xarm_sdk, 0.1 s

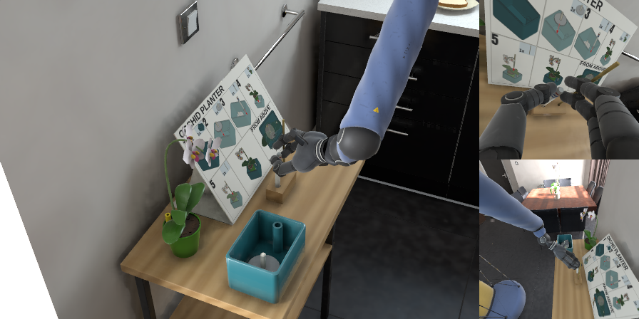R 903 -190 153, 67 -49 -55, -33 -87 37, 8, tips 0 -15 177, 15 19 178, -15 12 175. Base. Camera 685 1084 1206, 19 -75 -64, -98 -21 -4
arm.set_servo_cartesian([902.9, -190.0, 153.2, 146.0, -48.3, 6.0])
arm.set_gripper_position(46)
arm.move_thumb(0.0, -15.3, 176.7)
arm.move_index(15.2, 18.8, 177.9)
arm.move_middle(-15.2, 12.3, 175.4)
base.move(0.0, 0.0, 0.0)

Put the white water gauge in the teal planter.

arm.set_servo_cartesian([902.9, -189.4, 186.9, 146.1, -48.3, 6.1])
arm.set_gripper_position(0)
arm.move_thumb(0.0, -7.9, 174.0)
arm.move_index(15.2, 18.7, 177.9)
arm.move_middle(-15.2, 4.8, 172.5)
